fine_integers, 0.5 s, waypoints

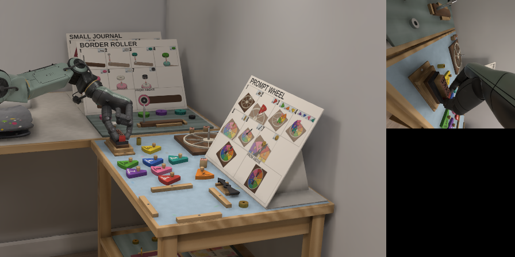R 555 157 57, 6 -66 -75, 100 9 0, 6, tips 20 38 148, 21 73 150, 8 54 76, -13 51 68. Base. Camera 226 -1812 690, 27 92 -29, 96 -27 4
55472,15656,5730,17112,18725,-6450,640,1952,3777,14836,2109,7290,14984,848,5365,7633,-1338,5085,6772,0,0,0

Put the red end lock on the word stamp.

55458,15663,5729,17105,18732,-6448,738,1952,3678,14836,2129,7413,14989,845,5365,7622,-1336,5089,6764,-23,0,2
